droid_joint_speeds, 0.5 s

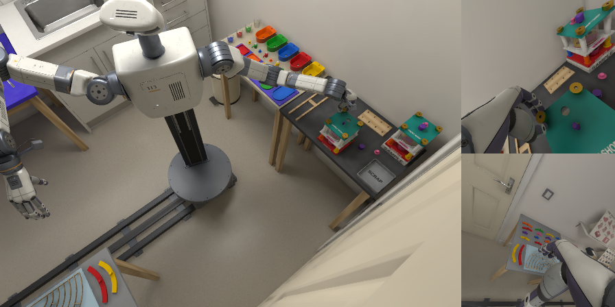R joints 41 123 -40 119 109 -46 8, 390 -487 405, 0 0 -100, 100 0 0, 96, tips 15 -12 123, 21 106 124, 4 106 125, -13 107 122, -28 104 102. L joints -14 43 48 93 8 -97 62, 261 748 165, 0 0 -100, 24 -97 0, 20, tips 15 -29 125, 24 -64 126, 6 -62 125, -10 -41 66, -21 -39 59. Torso joints 788. Base. Camera 891 60 1276, -46 9 -88, 30 95 -6

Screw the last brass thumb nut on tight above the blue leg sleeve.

[0.00, 0.00, 0.00, 0.00, -0.01, 0.00, 0.00, 0.00, 0.000, 0.000, 0.000, 0.000, 0.000, 0.000, 0.000, 0.000, 0.000, 0.000, 0.000, 0.000, 0.000, 0.000, 0.000, -0.55, 0.02, 0.45, -0.17, 1.43, 0.90, -2.08, 0.97, 0.000, -0.010, -0.003, 0.000, 0.004, -0.002, 0.000, 0.006, -0.003, -0.001, 0.000, -0.009, 0.002, -0.002, -0.007, 0.002, 0.000, 0.000, 0.000]
